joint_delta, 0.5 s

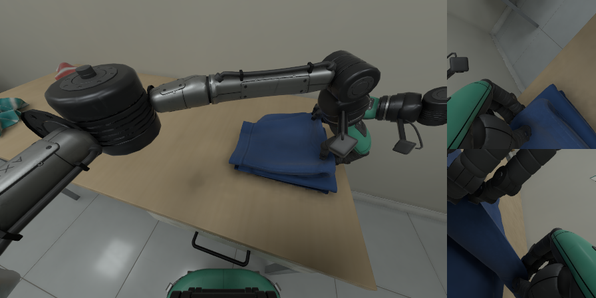R joints -55 97 60 101 148 -34 -95, 581 -312 895, 54 17 -82, 29 88 37, 3, tips 14 42 122, 16 61 126, 3 58 126, -12 52 121, -28 54 110. L joints 105 -9 -86 77 90 -63 -28, 426 -259 897, 29 6 -95, 30 94 15, 0, tips 16 -45 122, 22 -62 126, 3 -59 126, -13 -54 122, -28 -54 109. Torso joints 160. Base. Head 0 35. Camera 189 0 1197, 66 0 -75, 0 -100 0

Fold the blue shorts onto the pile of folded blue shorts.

R457478499462622474361497t505529485i503478491m501489495r500500501l500500500 L473457487458481531500500t503474486i498522491m502511495r500502499l500500500 B500500500
